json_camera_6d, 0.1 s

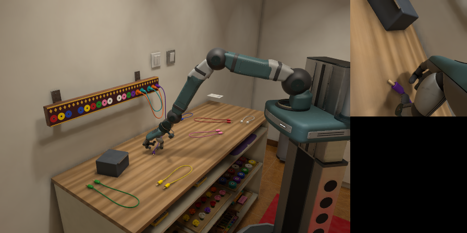R -115 180 1408, 1 85 52, -100 -3 8, 16, tips 17 25 107, 17 69 107, 6 44 74. Base. Camera 1506, 0 -93 -37
{"arm": {"position": [-0.115, 0.180, 1.408], "rotation": [-0.085, 0.520, -0.850, -0.996, -0.033, 0.079], "gripper": 0.016, "thumb": [0.017, 0.025, 0.107], "index": [0.017, 0.069, 0.107], "middle": [0.006, 0.044, 0.074]}, "base": [0.000, 0.000, 0.000]}

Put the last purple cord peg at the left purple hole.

{"arm": {"position": [-0.115, 0.180, 1.410], "rotation": [-0.088, 0.522, -0.849, -0.996, -0.040, 0.078], "gripper": 0.016, "thumb": [0.017, 0.025, 0.107], "index": [0.017, 0.069, 0.107], "middle": [0.006, 0.044, 0.074]}, "base": [0.000, 0.000, 0.000]}
